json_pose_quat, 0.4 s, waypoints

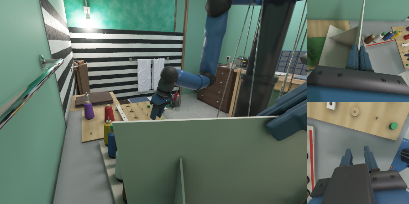R 410 -316 107, 0 -30 -95, -100 1 -1, 33. L 710 133 353, 41 -60 -69, -70 -69 18, 7. Base. Camera 937 132 443, -70 -62 -36, -67 74 2
{"right": {"position": [0.410, -0.316, 0.107], "rotation": [0.106, 0.696, -0.702, 0.109], "gripper": 0.033}, "left": {"position": [0.710, 0.133, 0.353], "rotation": [0.228, 0.860, -0.322, 0.324], "gripper": 0.007}, "base": [0.000, 0.000, 0.000]}

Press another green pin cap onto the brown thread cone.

{"right": {"position": [0.295, -0.359, 0.074], "rotation": [0.128, 0.510, -0.847, 0.080]}, "left": {"position": [0.710, 0.133, 0.354], "gripper": 0.000}}
